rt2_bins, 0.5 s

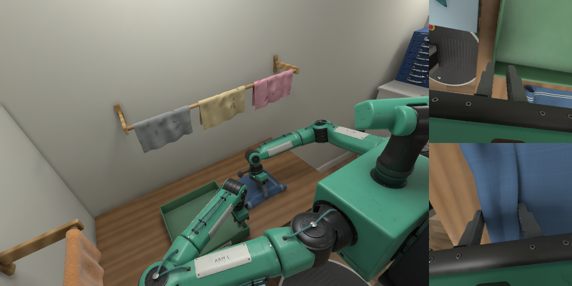R 491 76 810, -37 2 -93, 93 -2 -37, 51. L 357 313 914, 1 -1 -100, 100 -2 2, 19. Base. Camera -103 559 1730, 74 -32 -60, -48 -87 -13

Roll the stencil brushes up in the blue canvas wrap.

0 141 128 129 128 124 128 116 128 128 128 128 128 128 210 128 128 128
